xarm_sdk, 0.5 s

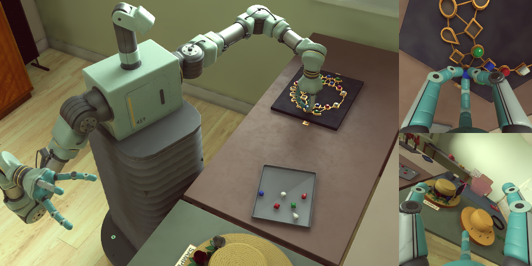R 314 -383 293, 90 43 -7, 43 -90 5, 142, tips 0 -82 147, 71 41 147, -71 41 147. L 283 601 42, 0 0 -100, 2 100 0, 11, tips 0 13 147, 12 -7 146, -12 -7 146. Base. Camera 1154 -557 1222, -60 43 -68, 62 78 -6
right.set_servo_cartesian([314.3, -383.1, 293.4, 142.7, -84.8, 62.7])
right.set_gripper_position(850)
right.move_thumb(0.0, -81.8, 146.7)
right.move_index(70.7, 40.8, 146.7)
right.move_middle(-70.7, 40.8, 146.7)
left.set_servo_cartesian([282.7, 601.4, 41.7, -179.7, 0.1, 178.8])
left.set_gripper_position(67)
left.move_thumb(0.0, 12.8, 146.5)
left.move_index(11.7, -6.7, 146.3)
left.move_middle(-12.4, -7.3, 146.2)
base.move(0.0, 0.0, 0.0)

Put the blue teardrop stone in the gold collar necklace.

right.set_servo_cartesian([314.1, -383.2, 293.4, 142.3, -84.9, 63.1])
left.set_servo_cartesian([282.6, 601.9, 35.5, -180.1, 0.3, 175.8])
left.set_gripper_position(0)
left.move_thumb(0.0, 5.8, 143.3)
left.move_index(5.4, -2.0, 142.2)
left.move_middle(-4.5, -1.6, 141.5)
